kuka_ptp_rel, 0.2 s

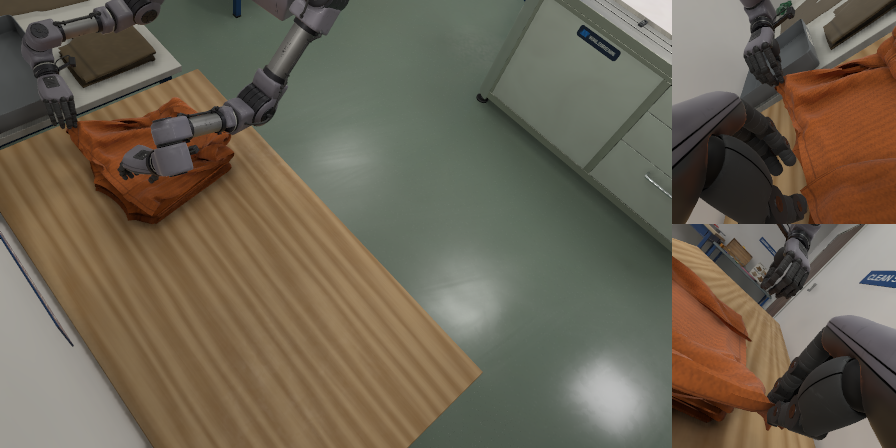R joints 24 18 74 81 -80 -84, 569 -212 135, 25 44 -86, 19 85 49, 0, tips 14 38 125, 21 51 126, 5 51 126, -11 47 122, -28 49 109. L joints 31 -4 84 42 -102 -69, 561 103 188, 5 -14 -99, -9 98 -15, 26, tips 15 -26 124, 22 -68 125, 5 -67 125, -13 -68 122, -32 -68 109. Torso joints 559. Base. Camera 1012 896 1362, -50 -24 -84, -63 76 16

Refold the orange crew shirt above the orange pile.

R: PTP_REL {A1 2.14, A2 -1.93, A3 -2.09, A4 -5.05, A5 -2.78, A6 0.45}
L: PTP_REL {A1 -0.03, A2 0.33, A3 0.12, A4 0.32, A5 -0.09, A6 0.03}
